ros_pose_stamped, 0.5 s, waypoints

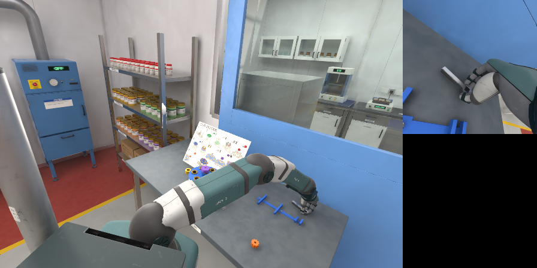R 582 -550 18, 0 0 -100, 67 -74 0, 22, tips 16 25 125, 21 62 126, 4 62 126. Base. Camera -252 -176 729, 90 19 -40, 23 -97 5
pose: {position: {x: 0.5820, y: -0.5504, z: 0.0184}, orientation: {x: -0.932, y: -0.361, z: 0.000, w: 0.001}}
gripper: {position: 0.0216}
thumb: {thumb_x: 0.0156, thumb_y: 0.0251, thumb_z: 0.1248}
index: {index_x: 0.0211, index_y: 0.0616, index_z: 0.1259}
middle: {middle_x: 0.0044, middle_y: 0.0619, middle_z: 0.1257}
base: {forward: 0.0000, left: 0.0000, turn_left: 0.000}

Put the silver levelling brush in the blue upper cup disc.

pose: {position: {x: 0.5699, y: -0.5429, z: 0.0684}, orientation: {x: -0.932, y: -0.362, z: 0.000, w: 0.001}}
gripper: {position: 0.0056}
thumb: {thumb_x: 0.0166, thumb_y: 0.0466, thumb_z: 0.1189}
index: {index_x: 0.0201, index_y: 0.0461, index_z: 0.1209}
middle: {middle_x: 0.0044, middle_y: 0.0558, middle_z: 0.1225}
base: {forward: 0.0001, left: 0.0000, turn_left: 0.000}
